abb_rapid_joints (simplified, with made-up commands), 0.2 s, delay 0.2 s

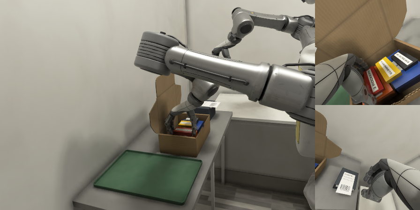R joints 32 99 -8 120 -99 81 -128, 530 -399 256, -1 -1 -100, 97 -25 -1, 24, tips 15 31 134, 25 71 135, 6 71 136, -11 71 131. L joints 106 30 -97 106 -117 76 -68, 585 -38 79, 0 0 -100, -99 -11 0, 79, tips 11 -3 134, 25 -97 135, 7 -97 136, -11 -91 132. Torso joints 635. Base. Camera 153 867 565, 48 -81 -34, -87 -48 -9
T_ROB_R: MoveAbsJ [32.5,99.5,-7.6,119.9,-99.1,80.8,-127.9], v10, fine, tool0;
T_ROB_R: g_MoveTo 23.6;
T_ROB_R: Set_thumb [15.3,30.8,134.0];
T_ROB_R: Set_index [24.8,70.5,135.1];
T_ROB_R: Set_middle [6.4,70.7,135.7];
T_ROB_R: Set_ring [-11.2,71.4,131.4];
T_ROB_L: MoveAbsJ [105.8,30.3,-96.6,106.4,-117.1,75.8,-68.1], v10, fine, tool0;
T_ROB_L: g_MoveTo 78.6;
T_ROB_L: Set_thumb [10.7,-2.5,133.8];
T_ROB_L: Set_index [25.0,-97.1,135.2];
T_ROB_L: Set_middle [7.0,-97.5,135.6];
T_ROB_L: Set_ring [-11.1,-90.9,131.7];
Set_torso [635.4];
Set_base [0.0,0.0,0.0];

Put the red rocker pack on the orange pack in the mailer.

T_ROB_R: MoveAbsJ [33.7,98.7,-8.1,120.1,-99.4,81.8,-127.9], v30, fine, tool0;
T_ROB_R: g_MoveTo 23.8;
T_ROB_R: Set_thumb [15.5,30.2,134.3];
T_ROB_R: Set_index [24.7,70.7,135.2];
T_ROB_R: Set_middle [6.3,71.1,135.4];
T_ROB_R: Set_ring [-11.2,71.5,131.4];
T_ROB_L: MoveAbsJ [105.9,30.3,-96.6,106.4,-117.1,75.8,-68.1], v10, fine, tool0;
T_ROB_L: g_MoveTo 90.3;
T_ROB_L: Set_thumb [9.7,2.9,133.8];
T_ROB_L: Set_index [25.0,-104.1,135.2];
T_ROB_L: Set_middle [7.0,-103.7,135.6];
T_ROB_L: Set_ring [-11.1,-103.8,131.7];
Set_base [0.1,0.1,0.0];
